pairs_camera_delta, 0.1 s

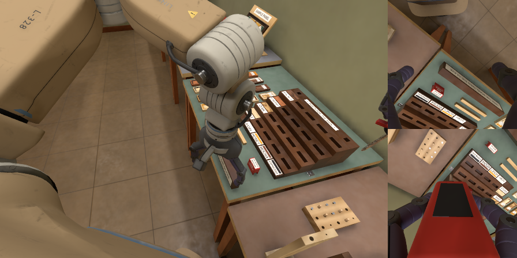R 367 -16 319, 11 50 86, -78 -50 39, 34, tips 0 -27 145, 0 24 146. L 54 102 469, 1 67 74, -84 -39 37, 101, tips 0 59 146, 0 -59 146. Base. Camera 714, 0 -67 -74

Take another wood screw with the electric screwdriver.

R: position x=+18 y=+31 z=+33 rotation rx=-1.1 ry=+2.5 rz=+5.1 grip=-15 thumb thumb_x=+0 thumb_y=+39 thumb_z=-19 index index_x=+0 index_y=-52 index_z=-38 | L: position x=+1 y=+0 z=+0 grip=+1 thumb thumb_x=+0 thumb_y=+0 thumb_z=+0 index index_x=+0 index_y=+0 index_z=+1 | base forward=+0 left=+0 turn_left=+0.0
